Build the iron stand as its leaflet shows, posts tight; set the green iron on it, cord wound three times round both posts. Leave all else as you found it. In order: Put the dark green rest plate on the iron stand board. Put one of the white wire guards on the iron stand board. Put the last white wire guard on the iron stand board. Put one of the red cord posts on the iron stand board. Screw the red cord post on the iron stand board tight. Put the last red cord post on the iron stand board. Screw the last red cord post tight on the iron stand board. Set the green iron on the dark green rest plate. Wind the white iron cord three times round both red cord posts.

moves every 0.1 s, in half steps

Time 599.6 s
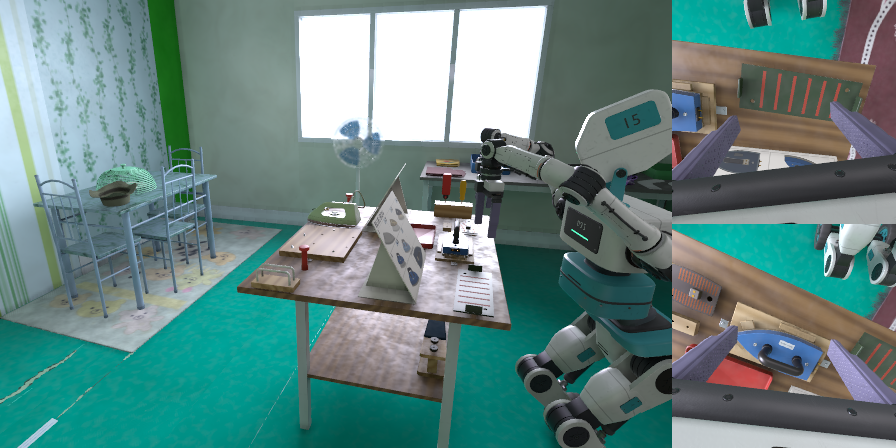C519 R650617663500600500497500400128e716571692 L623617581500600501498501400128e658564516

hold
R500496500 L500496500
R500488500e500488500 L500488500e500488500
R500476500e500476500 L500476500e500474500
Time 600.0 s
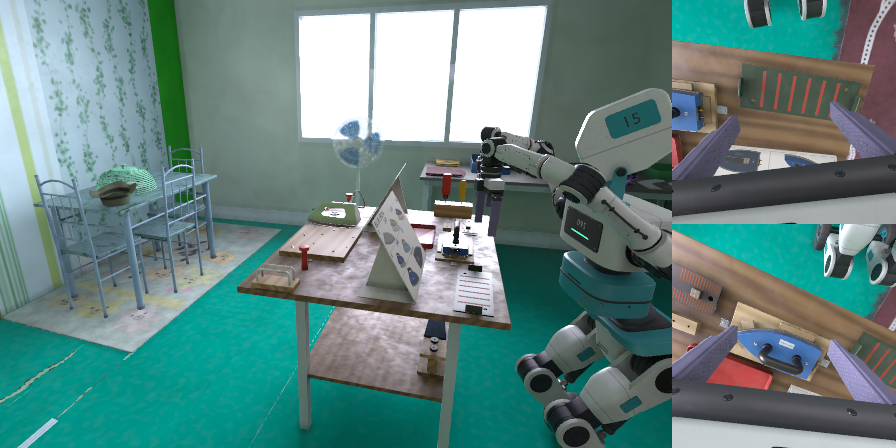C519 R650616663500600500497500400128e716570692 L623616581500600501498501400128e658563516

R500466500e500466500 L500466500e500464500
R500458500e500460500 L500456500e500460500
R500448500e499452497 L500448500e501456503
R500450500e499452497 L500450500e501456503
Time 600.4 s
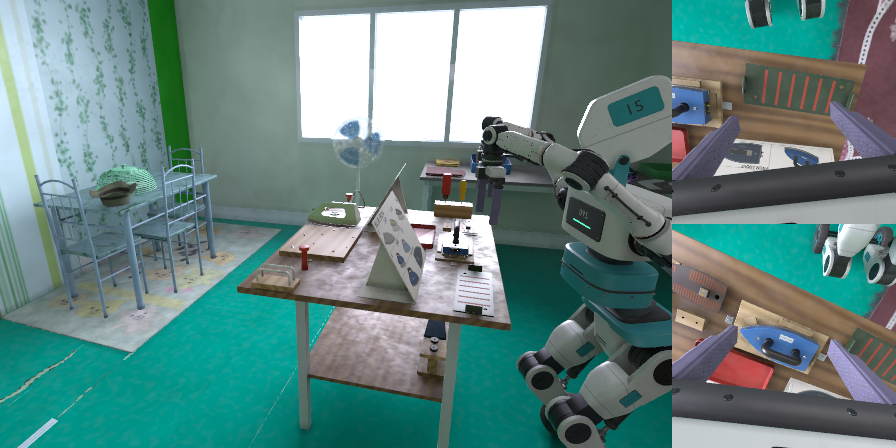C519 R650604663500600500497500400128e716561692 L622605581500600501498501400128e658554516

R500456500e500456500 L500458500e500458500
R500460500e500458500 L500462500e500458500
R500460500e500460500 L500460500e500460500
R500460500e500460500 L500458500e500460500
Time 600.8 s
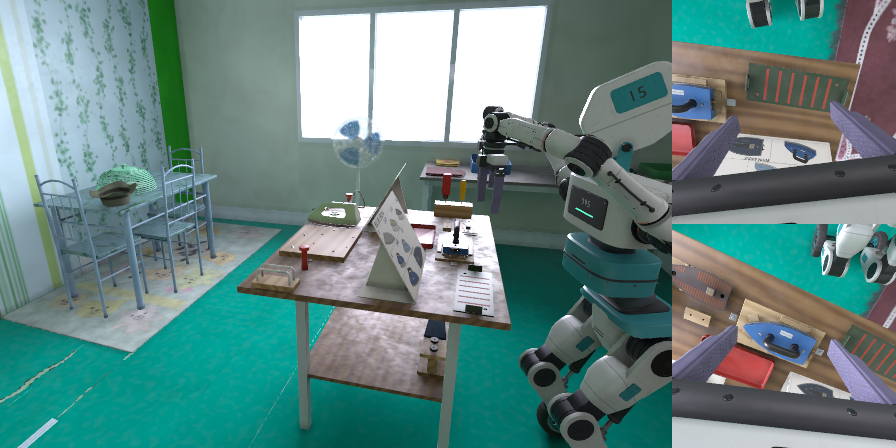C519 R650595663500600500497500400128e716552692 L623595581500600501498501400128e658545516

R500458500e500460500 L500458500e500460500
R500462500e500460500 L500462500e500460500
R500462500e500460500 L500464500e500460500
R500460500e500460500 L500460500e500460500
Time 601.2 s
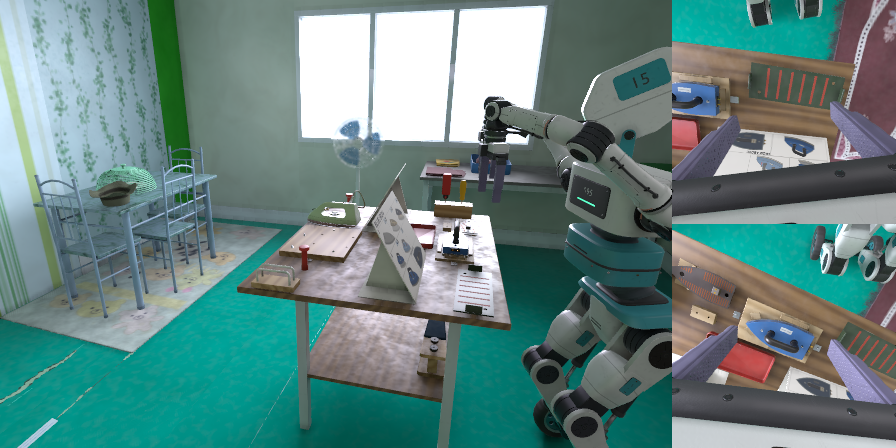C519 R650586663500600500497500400128e716543692 L623587581500600501498501400128e658536516

R500460500e500460500 L500458500e500460500
R500462500e500460500 L500460500e500460500
R500460500e500460500 L500462500e500460500
R500460500e500460500 L500462500e500460500
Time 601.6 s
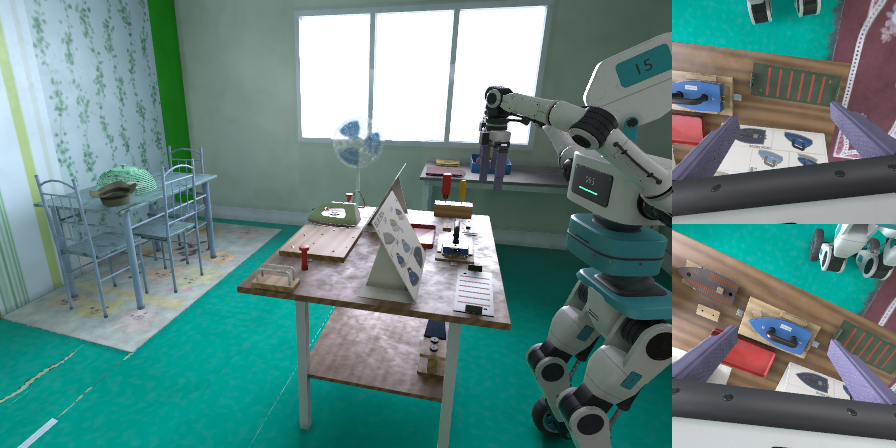C519 R650577663500600500497500400128e716534692 L623578581500600501498501400128e658527516

R500464500e499462502 L500464500e498462499
R500472500e500466504 L500472500e497462497
R500484500e500478504 L500484500e497474497
R500494500 L500494500
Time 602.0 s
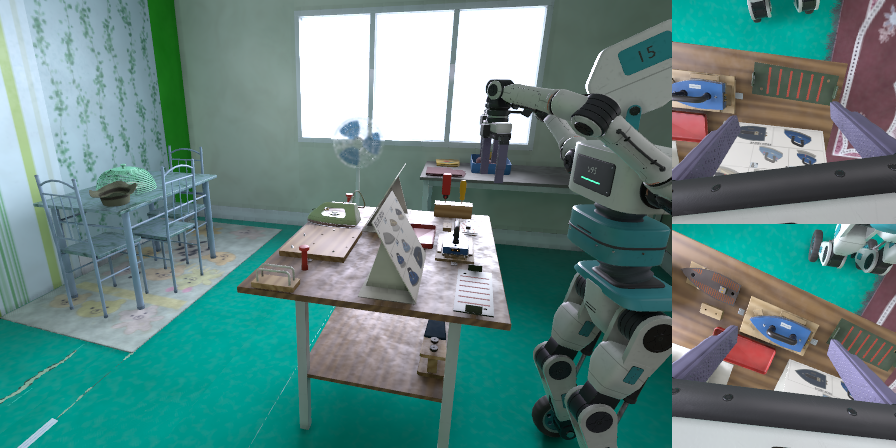C519 R650572663500600500497500400128e716527692 L623573581500600501498501400128e658519516

hold
hold
hold
L500498500
hold
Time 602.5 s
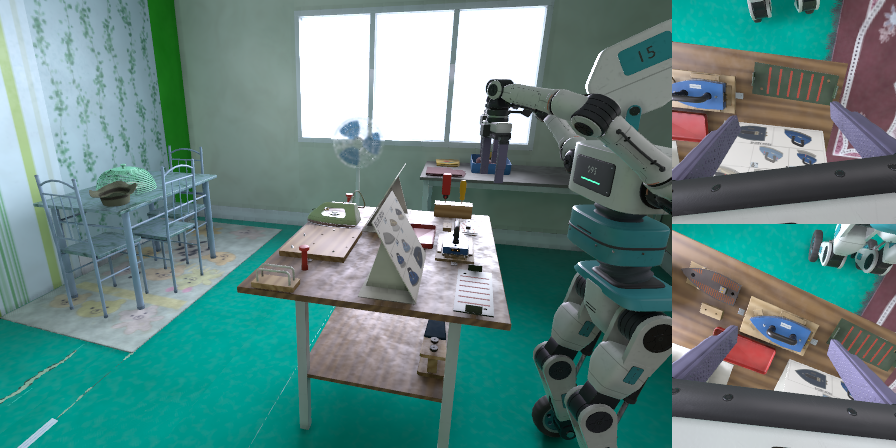C519 R650572663500600500497500400128e716527692 L623572581500600501498501400128e658519516

R499500502500502500500
R502500505500506500500
R505502509497510501500
R507504514497516501500
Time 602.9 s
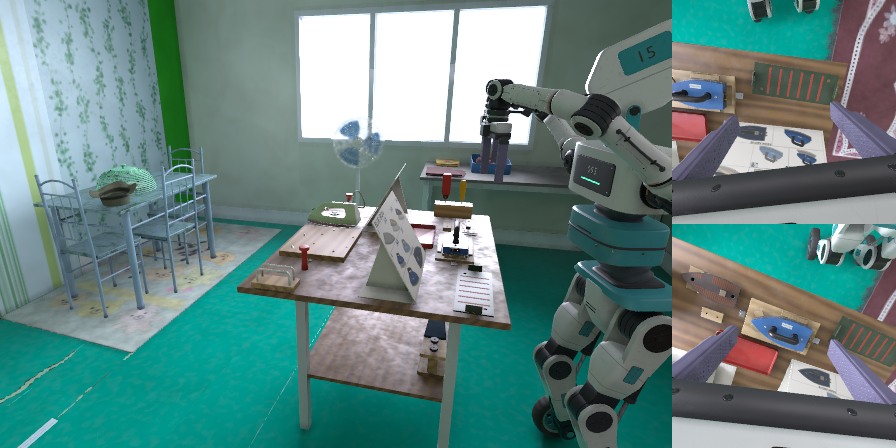C519 R651573664499600499491499400128e716528693 L623572581500600501498501400128e658519516

R509504519495520502500e518512508
R511506520495524502500e523512507
R513508521495530502500e521520511
R515512521493534501500e522526514
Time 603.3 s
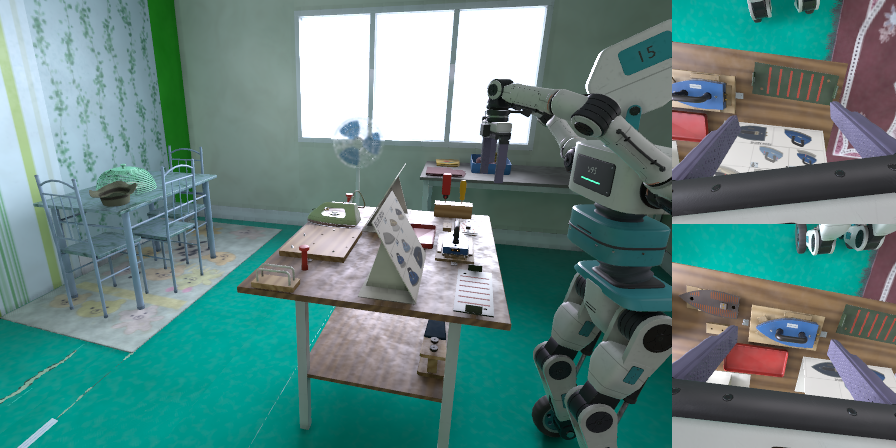C519 R653574669497600495471494404128e721532695 L623572581500600501498501400128e658519516

R514514523489536500500e522530514
R515518521490536498500e521534513
R514522519488538497500e518538514
R512524514486540496500e515542515
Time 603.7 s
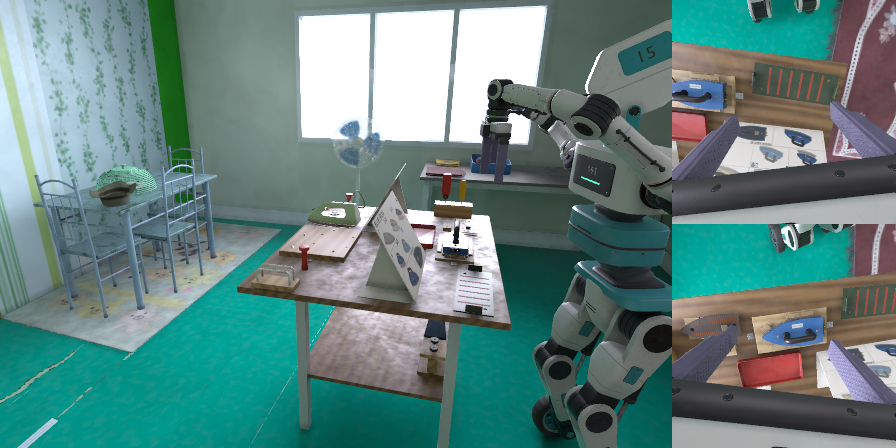C519 R656579673495599486445486418128e726540699 L623572581500600501498501400128e658519516

R510526508486542496500e512544514
R506530502485540494500e507548514
R502532496486538492500e499548513
R498534490487538490500e491550511
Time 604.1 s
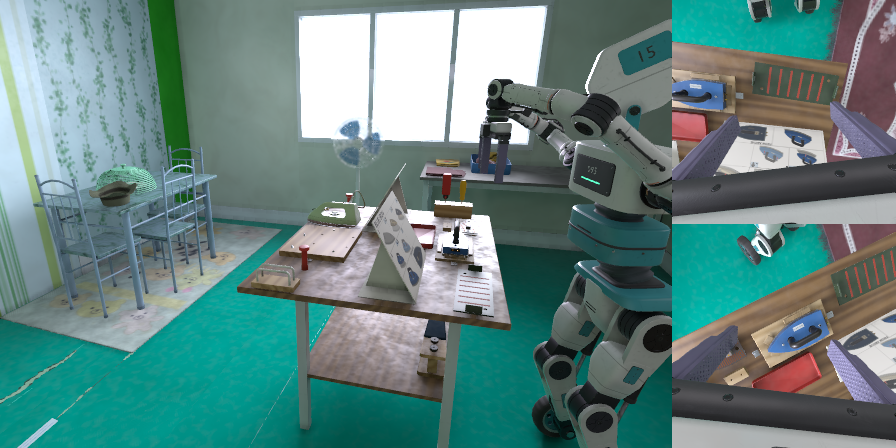C519 R657584674494597478424481437128e728551702 L623572581500600501498501400128e658519516

R494532484485536489500e483552510
R488530478488534488500e475548509
R485526470490532487500e471540507
R484524465491530485500e463538506
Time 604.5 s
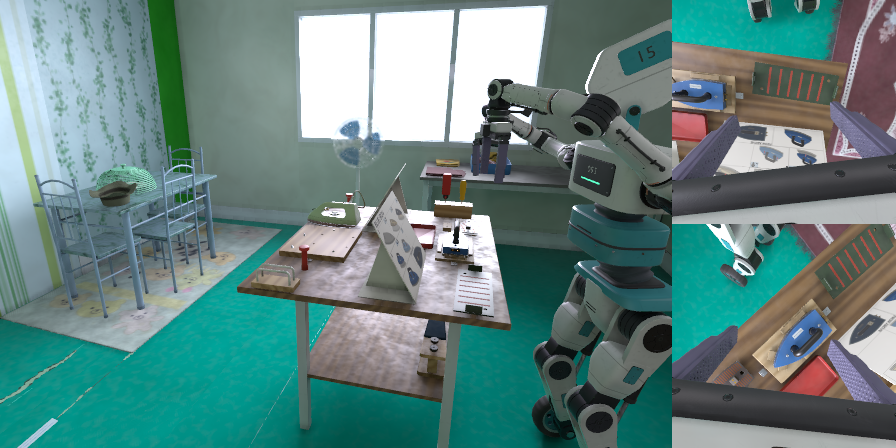C519 R654592668496595469408485465128e723561704 L623572581500600501498501400128e658519516

R481520464493528486500e456536501
R478516460497526486500e452528500 Le501500498
R478510458501524487500e450518496
R477504456504526486500e444508494 Le501500498
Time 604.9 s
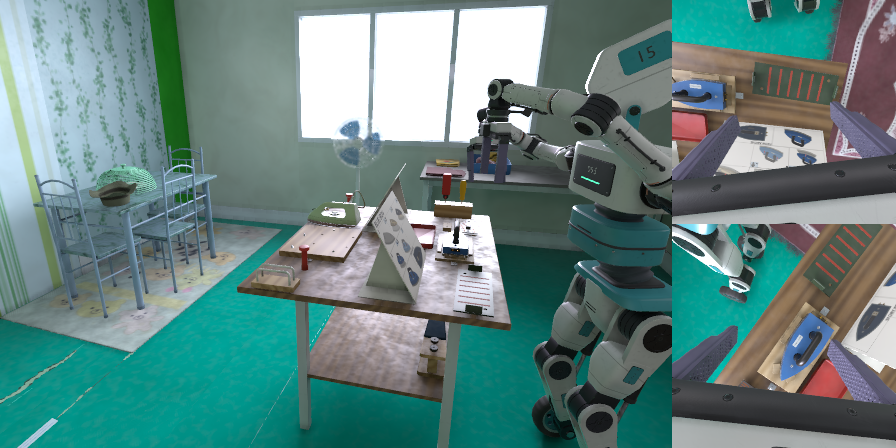C519 R650595659500595468402495484128e713567704 L623572581500600501498501400128e658519516

R478502458505524487500e447500493
R481500464508522490500e452492491 Le500496500
R482498466510520491500e454486490 Le502498501
R483492469514520493500e457480489 Le504500502
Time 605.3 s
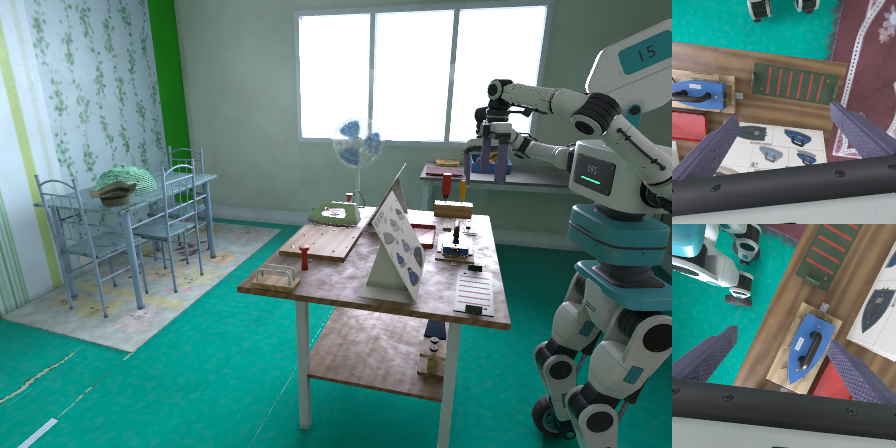C519 R645595651503597475400503500128e701566701 L623572581500600501498501400128e658519516

R485492474515520495500e463478489
R487490479514520497500e470478489
R490490483514518497500e470472488 Le498506499
R490490487516518498500e475470487
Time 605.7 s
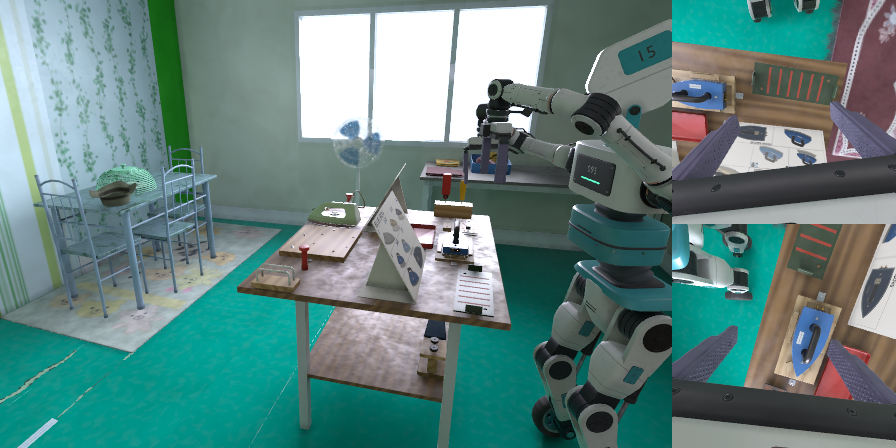C519 R643593647503599485401505514128e693560699 L623572581500600501498501400128e658519516

R490490492515518500500e479476489
R494490493513516501500e483474489
R495490496512512503500e489476491
R495490496510510502500e490478492
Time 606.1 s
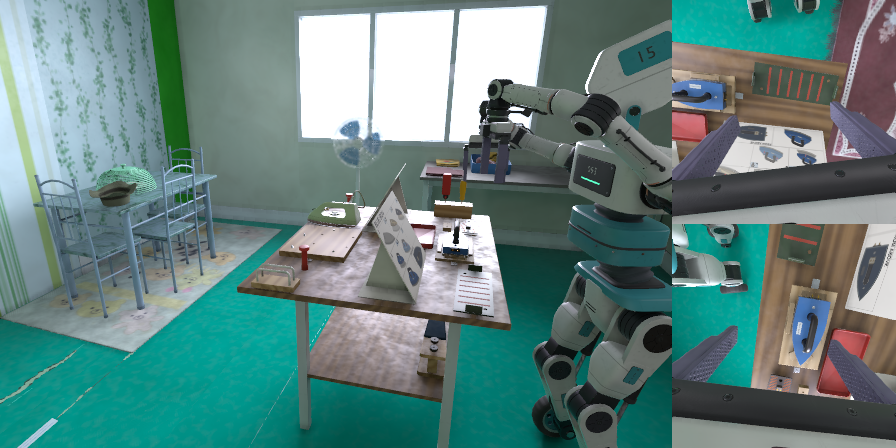C519 R641590645501600495404502526128e689555696 L623572581500600501498501400128e658519516

R497494497508508501500e493486495
R496496498506506502500
R497498501502504501500
hold
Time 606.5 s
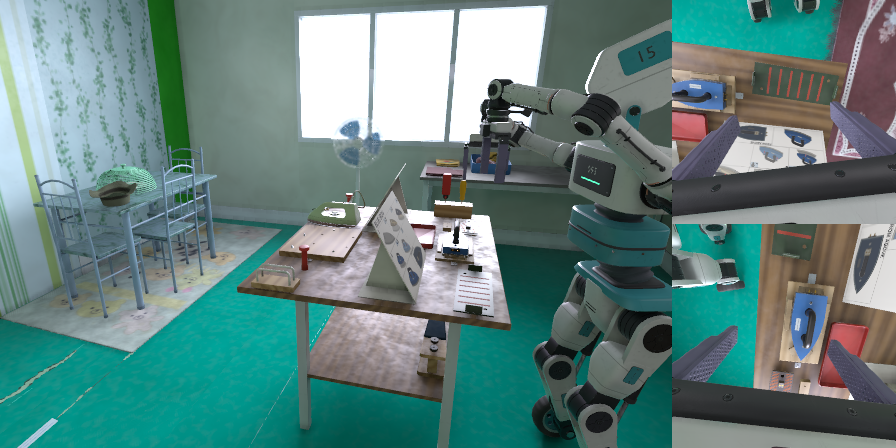C519 R641589645500600500405500532128e688553695 L623572581500600501498501400128e658519516

hold
R496502488 L503502488
R492506473 L506506470
R483512447502500501500 L510510446
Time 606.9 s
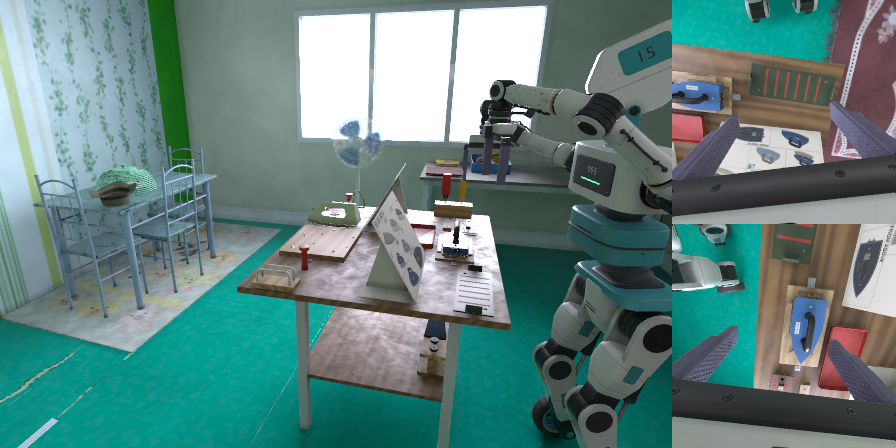C519 R639590641500600500405500532128e686552694 L623573577500600501498501400128e658519512

R475518426e449480466 L517516425
R470522411 L521518409
R468522406 L522520401
R469522404 L523520399e523506399
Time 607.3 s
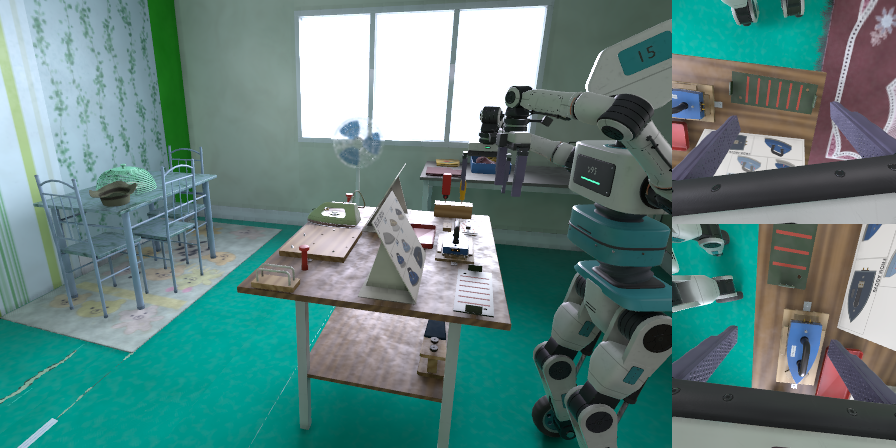C519 R633595624500600501405500532128e672548684 L627577559499600501498501400128e659519491

R469522403 L523520399e529508404
R469524403 L523520399e531516407
R467528404 L523522399e533522410
R467534408 L523522399e539526412
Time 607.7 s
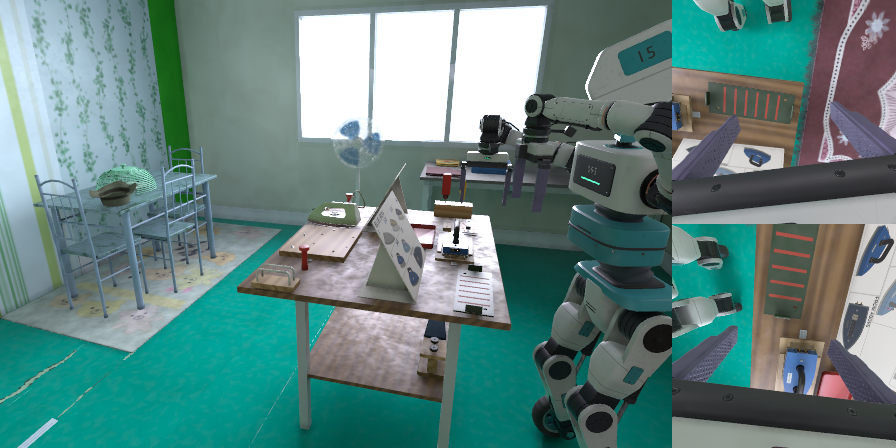C519 R626600603500600501405500532128e659547668 L632582537499600501498501400128e667522469

R470542411 L523520399e542532416
R472554417 L523520399e547538420
R473566424 L523520399e551542426
R476576433 L523520399e555546430
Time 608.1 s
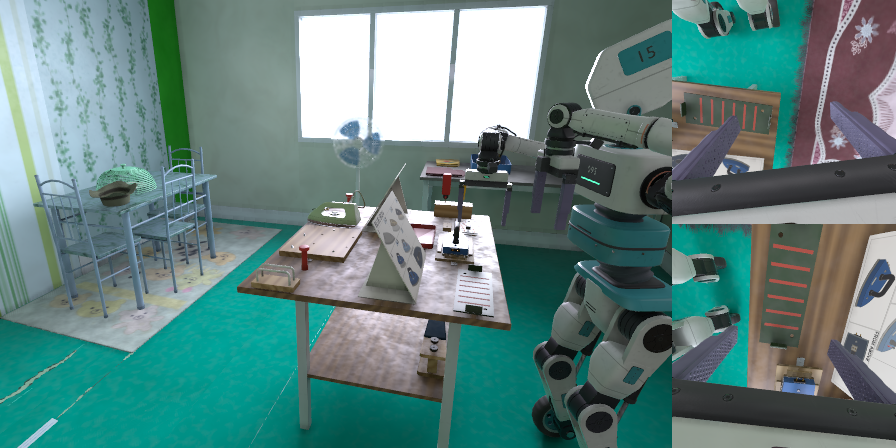C519 R620614582500600501405500532128e649551652 L638587511499600501498501400128e677530451

R478582443 L523520399e558550435
R484584456 L523522399e559554442
R488578467 L522520401e560556449
R491558479 L522518407
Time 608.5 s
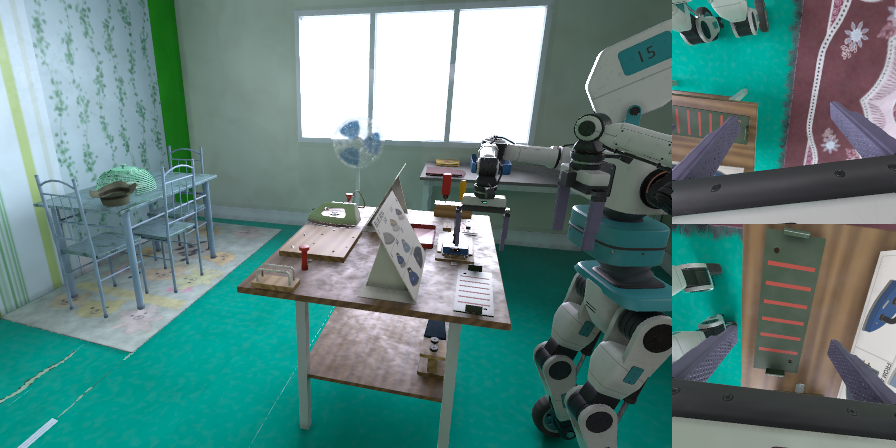C519 R617631573500600501405500532128e645559642 L643592489499600502498502400128e691543437

R494536489 L520518417
R498516495 L515512439
L507506462
L503502484
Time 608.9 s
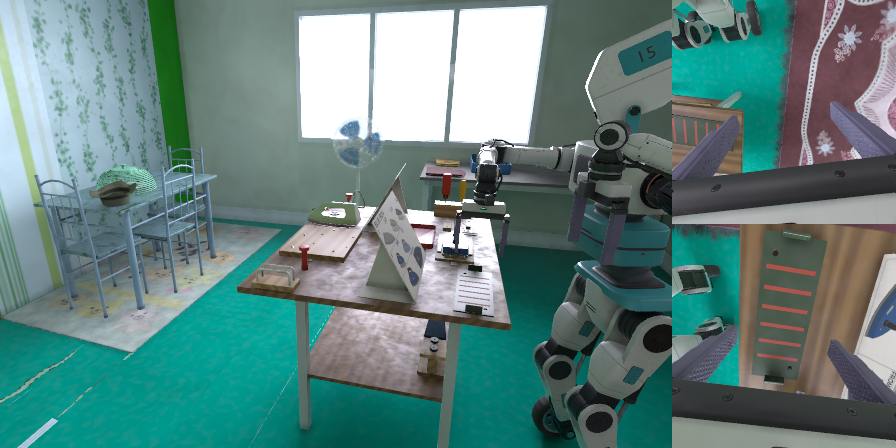C519 R616635572500600500405500532128e645562641 L646594478499600501498501400128e700552432

hold
hold
R500512500
R500528500
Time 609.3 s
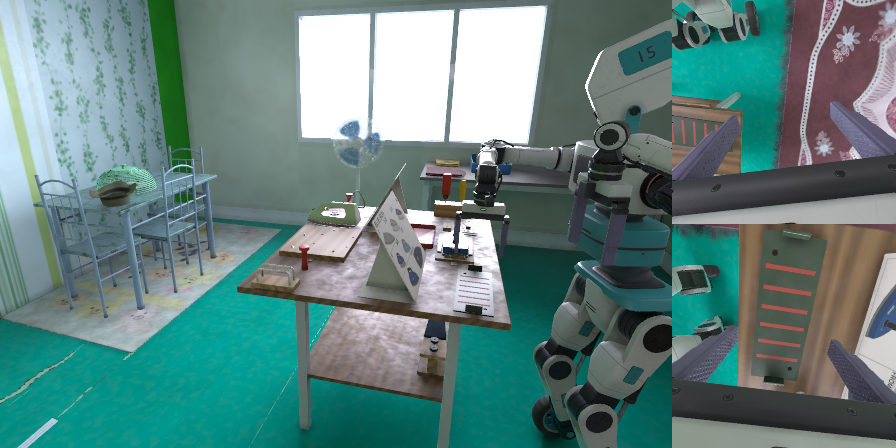C519 R616635572500600500405500532128e645562641 L646594478499600501498501400128e700552432

R500548500
R501566498
R501574498500502500500
R500574500
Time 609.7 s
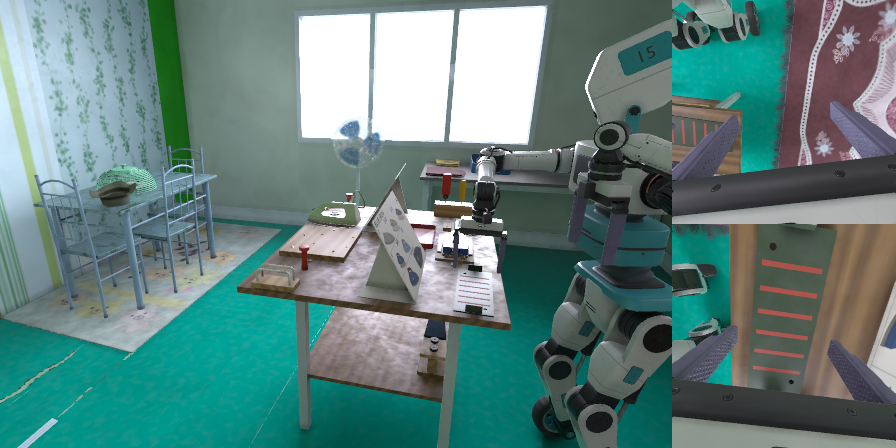C519 R616651572500600501405500532128e644569640 L646594478499600501498501400128e700552432

R500564500
R500552500
R500538500
R500532500
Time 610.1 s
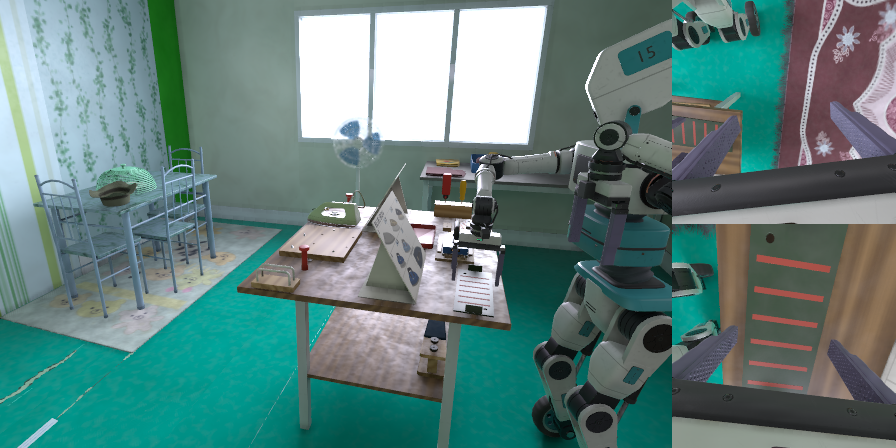C519 R616661572500600501405500532128e644576639 L646594478499600501498501400128e700552432

R500530500
R500528500
R500526500
R503522499
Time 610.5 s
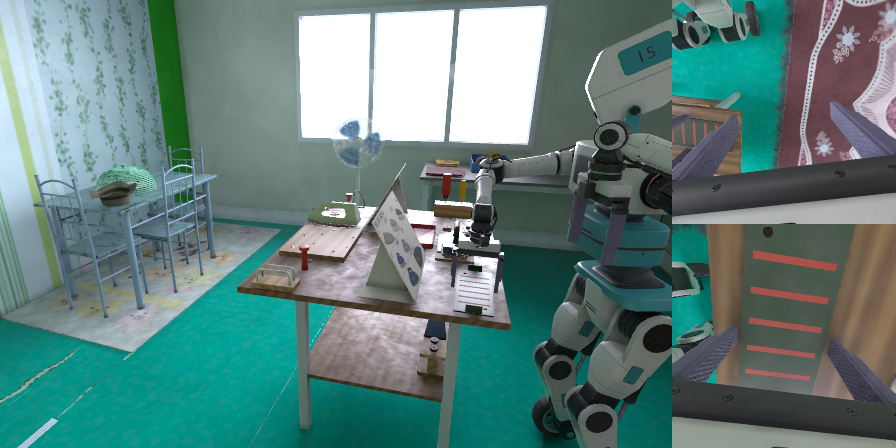C519 R616667572500600500405500532128e645579638 L646594478499600501498501400128e700552432

R501512498
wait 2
R500500500500500500460
R500500500500500500460
R500500500500500500460
hold
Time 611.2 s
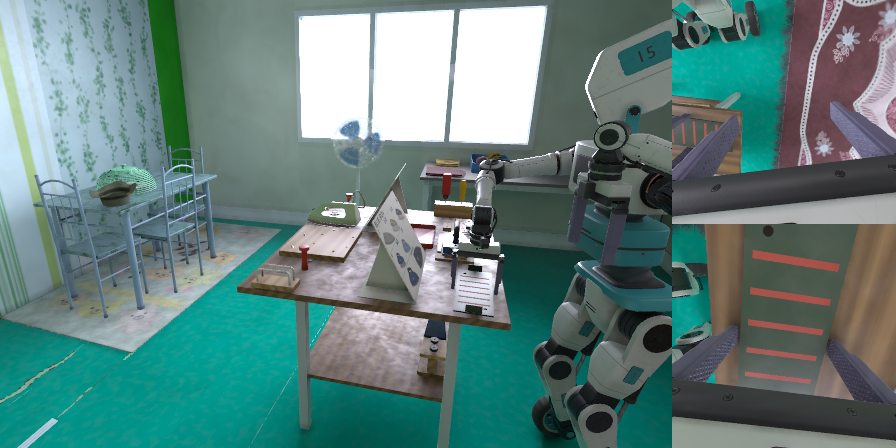C519 R616669571500600500405500532128e645580637 L646594478499600501498501400128e700552432

hold
R499500502500500500490
R499498502500500500490
R500486500500500500490
R500468500
